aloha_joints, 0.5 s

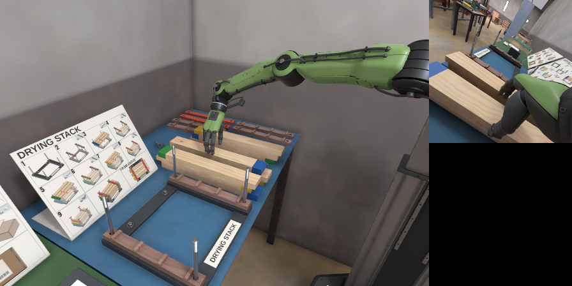R joints -56 78 30 72 67, 146 -705 92, 1 5 -100, 97 25 2, 70, tips 15 4 125, 24 89 125, 6 89 125, -10 40 66. Torso joints 734. Base. Camera 820 -141 609, -66 -56 -50, -66 75 3
[-0.970, 1.355, 0.524, 1.249, 1.177, 0.72, 0.015, 0.004, 0.125, 0.024, 0.089, 0.125, 0.006, 0.089, 0.125, -0.010, 0.040, 0.066, 0.734, 0.000, 0.000, 0.000]

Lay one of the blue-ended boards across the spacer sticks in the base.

[-0.969, 1.342, 0.562, 1.185, 1.161, 0.72, 0.015, 0.005, 0.125, 0.024, 0.089, 0.125, 0.006, 0.089, 0.125, -0.010, 0.041, 0.065, 0.735, 0.000, 0.000, 0.000]
